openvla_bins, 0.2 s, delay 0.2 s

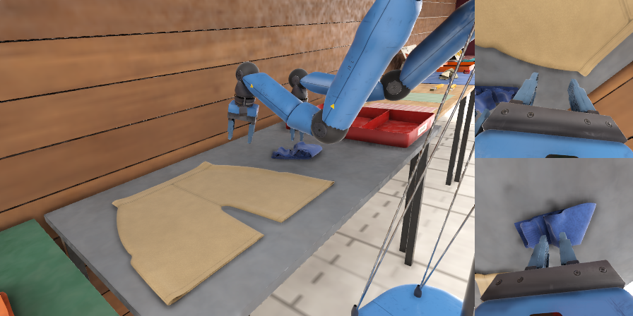R 235 -83 1226, 4 93 37, 96 6 -27, 24. L 10 -74 1099, -10 86 51, -97 -21 16, 60. Base. Camera 458, -8 -93 -36

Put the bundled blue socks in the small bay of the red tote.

141 122 122 131 135 138 162 128 128 128 128 128 128 163 128 128 128
